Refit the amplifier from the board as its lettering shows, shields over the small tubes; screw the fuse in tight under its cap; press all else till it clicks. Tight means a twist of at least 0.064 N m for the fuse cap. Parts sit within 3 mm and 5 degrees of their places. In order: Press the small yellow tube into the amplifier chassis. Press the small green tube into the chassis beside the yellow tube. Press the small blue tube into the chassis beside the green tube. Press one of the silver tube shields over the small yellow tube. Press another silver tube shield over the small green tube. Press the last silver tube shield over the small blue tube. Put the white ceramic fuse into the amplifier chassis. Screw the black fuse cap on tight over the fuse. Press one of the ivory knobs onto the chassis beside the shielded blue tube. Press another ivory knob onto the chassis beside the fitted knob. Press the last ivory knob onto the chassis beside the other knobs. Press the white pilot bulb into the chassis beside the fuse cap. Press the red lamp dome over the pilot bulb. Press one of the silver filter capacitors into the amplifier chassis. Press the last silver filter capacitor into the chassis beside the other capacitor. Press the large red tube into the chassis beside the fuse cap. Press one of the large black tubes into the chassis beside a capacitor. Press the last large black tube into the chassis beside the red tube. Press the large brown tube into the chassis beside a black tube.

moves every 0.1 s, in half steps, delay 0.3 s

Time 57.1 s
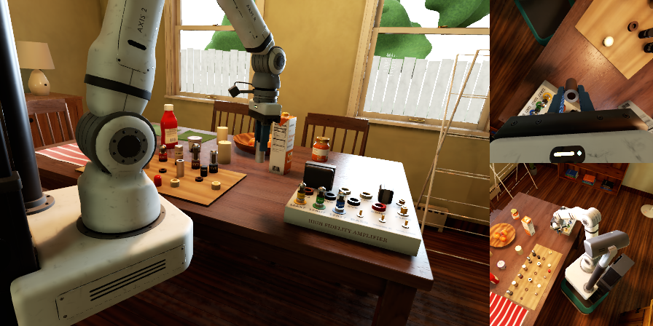C519 R520556443500600500464500593025e465440398

R575514459
R545520477
R519524492
R504518499
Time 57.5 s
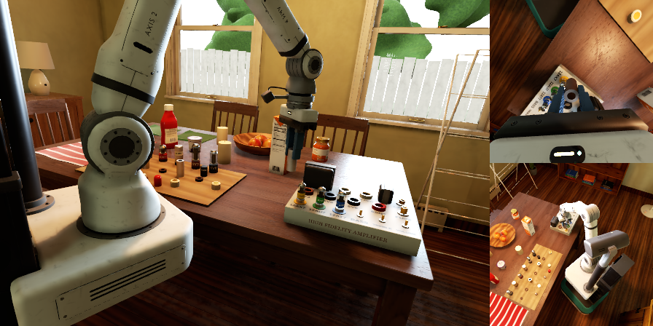C519 R540558432499600500463500593025e476443398

hold
hold
hold
hold
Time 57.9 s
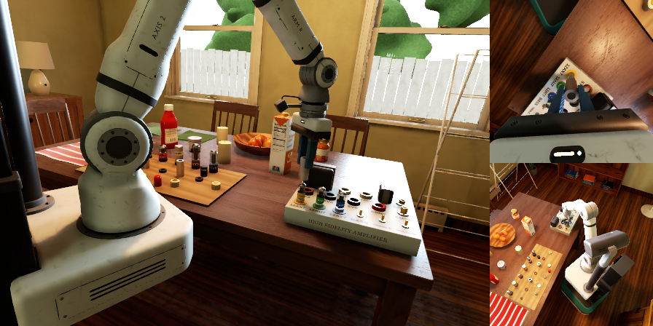C519 R544562430500600500463500593025e479444399

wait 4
R501504502
R501508502
R501510502
R500510500
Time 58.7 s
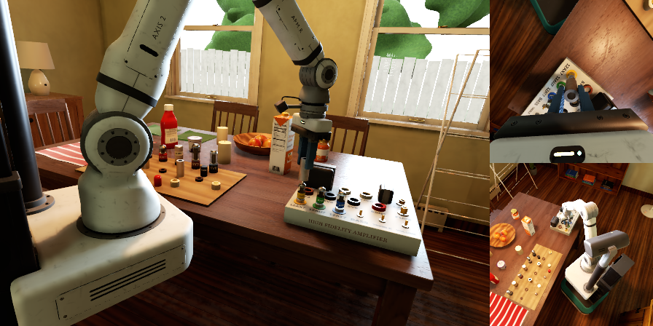C519 R544562430500600500463500593025e480444399

R498510499
R500514500
R500524500
R500536500
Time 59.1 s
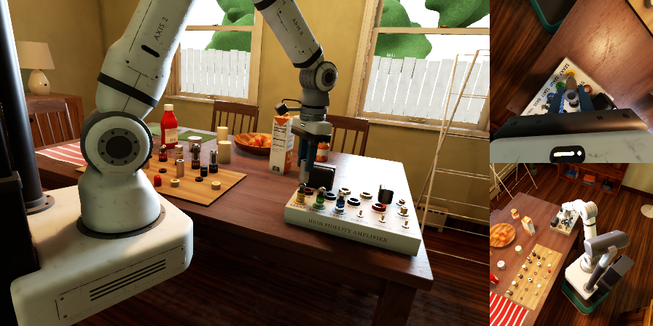C519 R544564431500600500463500593025e481445400

R498542499
R500540500
R500530500501500498500
R501520498
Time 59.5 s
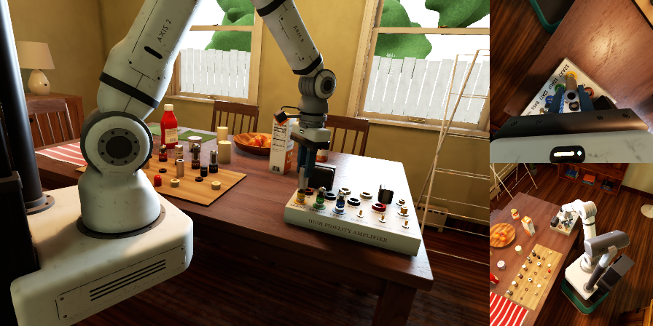C519 R544570431499600500463500593025e485447402

R500514500
R500516500
R500516500
R500516500
